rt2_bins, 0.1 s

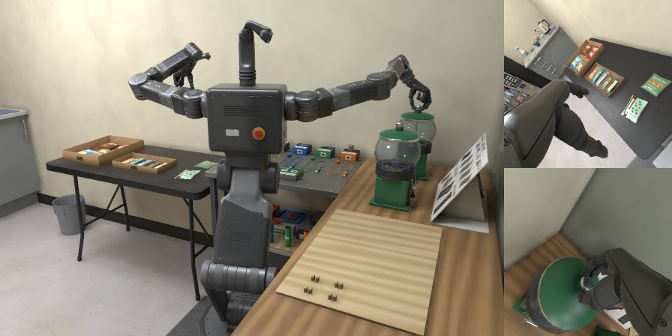R 476 -700 335, -1 -1 -100, -10 -100 1, 24, tips 15 26 124, 24 66 125, 5 65 125, -10 43 56, -22 41 51. L 428 429 403, 0 0 -100, -54 -84 0, 96, tips 15 12 123, 24 -104 125, 6 -106 125, -10 -40 66, -21 -39 60. Base. Camera -1524 -365 718, 92 22 -33, 22 -98 -2

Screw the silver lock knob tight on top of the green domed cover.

0 128 128 128 129 128 163 183 128 126 128 128 129 128 128 130 128 128 128 128 128 128 128 128 128 128 128 128 128 0 128 128 128 128 128 128 128 128 128 128 128 128 128 128 128 128 128 128
